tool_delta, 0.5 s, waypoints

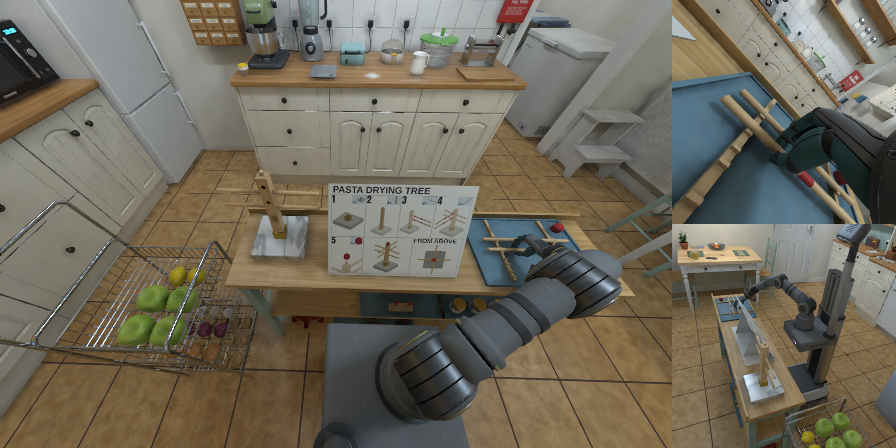R 618 657 410, 1 97 26, 3 -26 97, 7, tips 13 31 104, 17 50 105, 3 50 105. Base. Camera 687, 0 78 62, 100 0 0

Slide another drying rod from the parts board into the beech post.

R535511418521499494493t501514495i500492497m500496499 B500500500
